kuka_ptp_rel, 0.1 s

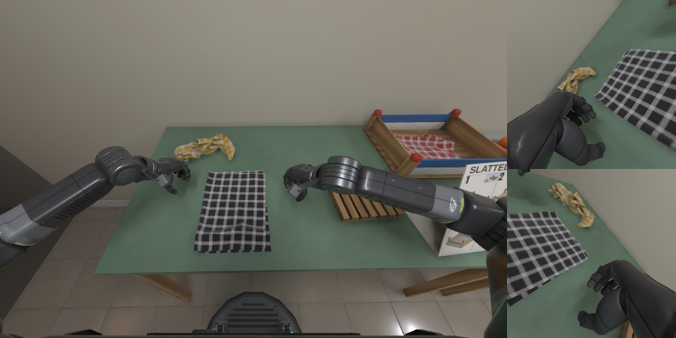R joints 61 51 -76 123 41 -66 51, 424 -131 118, 2 1 -100, 91 41 2, 43, tips 15 18 124, 21 76 126, 4 76 125, -13 76 122, -28 78 109. L joints 37 60 -44 115 54 -61 22, 454 250 117, 2 -1 -100, -91 41 -2, 43, tips 15 -18 124, 21 -76 126, 4 -76 125, -13 -77 122, -28 -78 109. Torso joints 391. Base. Head 0 48. Camera 70 1 622, 67 0 -74, 0 -100 0

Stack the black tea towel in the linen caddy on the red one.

R: PTP_REL {A1 -0.01, A2 -0.44, A3 -0.05, A4 -0.19, A5 -0.19, A6 -0.19, A7 0.16}
R: GRIP(42.8)
L: PTP_REL {A1 -0.04, A2 -0.25, A3 -0.10, A4 0.19, A5 -0.40, A6 -0.18, A7 0.35}
L: GRIP(43.2)
